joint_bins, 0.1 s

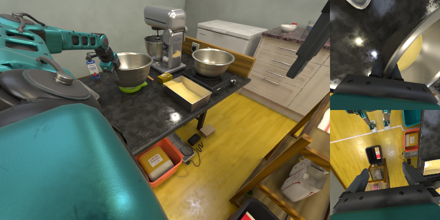R joints 128 8 -89 87 -53 97 -98, 346 42 460, 0 0 -100, 0 100 0, 94. L joints 48 97 -72 61 105 -53 -88, 304 762 166, 25 21 -95, 73 61 32, 19. Torso joints 266. Camera 92 67 545, 45 57 -68, 79 -62 0

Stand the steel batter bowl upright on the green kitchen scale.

128 128 128 128 128 128 128 255 128 124 128 121 129 127 124 2 128
